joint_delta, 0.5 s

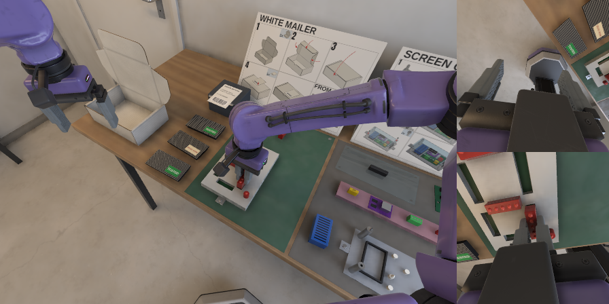R joints 118 30 56 111 -51 -77 131, 443 -93 868, 0 0 -100, -63 -78 0, 15. L joints 154 29 25 94 -11 -89 51, 515 254 1048, 0 0 -100, 0 -100 0, 94. Torso joints 686. Base. Camera 125 -9 1395, 61 -8 -79, -12 -99 0

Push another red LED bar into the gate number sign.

R487494490498479519500485 B500500500
